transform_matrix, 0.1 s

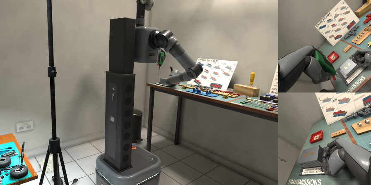R 499 71 830, 2 88 -47, 95 -17 -27, 0, tips 17 35 108, 24 53 109, 6 44 66, -13 42 58. L 498 185 1040, 1 1 -100, -99 17 0, 36, tips 17 -18 123, 26 -70 124, 6 -70 125, -16 -87 121. Base. Camera -980 -1182 1135, 65 73 -21, 75 -66 5
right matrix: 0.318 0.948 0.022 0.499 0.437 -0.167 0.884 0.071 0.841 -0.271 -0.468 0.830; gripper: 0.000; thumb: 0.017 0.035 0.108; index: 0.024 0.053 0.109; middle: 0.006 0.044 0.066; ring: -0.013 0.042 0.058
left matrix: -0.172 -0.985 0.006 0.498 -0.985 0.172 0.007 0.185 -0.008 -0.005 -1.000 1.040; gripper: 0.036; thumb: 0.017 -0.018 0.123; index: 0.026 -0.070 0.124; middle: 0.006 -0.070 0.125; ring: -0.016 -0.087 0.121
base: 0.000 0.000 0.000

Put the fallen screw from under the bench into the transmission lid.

right matrix: 0.318 0.948 0.022 0.499 0.437 -0.167 0.884 0.072 0.841 -0.272 -0.467 0.829; thumb: 0.018 0.038 0.106; index: 0.024 0.049 0.107
left matrix: -0.172 -0.985 0.007 0.498 -0.985 0.172 0.008 0.185 -0.009 -0.005 -1.000 1.041; gripper: 0.020; thumb: 0.022 -0.055 0.111; index: 0.024 -0.046 0.116; middle: 0.006 -0.055 0.119
